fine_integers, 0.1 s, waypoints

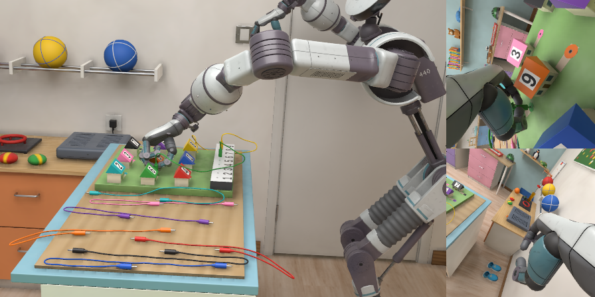R 523 -457 401, -1 1 -100, 100 0 -1, 8, tips 24 38 133, 27 78 136, 8 54 93. L 841 310 63, -4 61 -79, -100 -7 0, 0, tips 23 -43 134, 27 -69 136, 9 -56 79. Base. Camera 457 2134 688, 8 -96 -28, -99 -10 5
52262,-45650,40134,-22161,-22164,3,791,2438,3798,13329,2651,7842,13557,849,5416,9276,84093,30992,6285,-19153,17834,6476,0,2349,-4270,13352,2746,-6906,13637,887,-5566,7907,0,0,0

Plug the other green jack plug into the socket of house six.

52203,-45686,40111,-22160,-22162,0,783,2435,3871,13263,2662,7827,13561,845,5427,9205,84040,30790,6207,-19157,17843,6487,40,2477,-5015,13035,2843,-6129,13170,885,-5544,7916,20,36,1
